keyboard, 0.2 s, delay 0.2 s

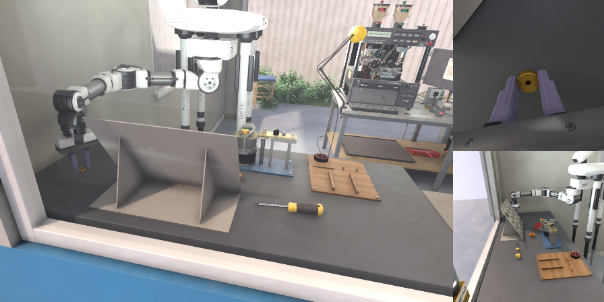R -457 463 804, 0 100 0, -67 -1 -74, 25. Base. Camera 517, 2 43 90, 100 -4 0

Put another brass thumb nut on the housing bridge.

> d22 r25 w9 q16 x16
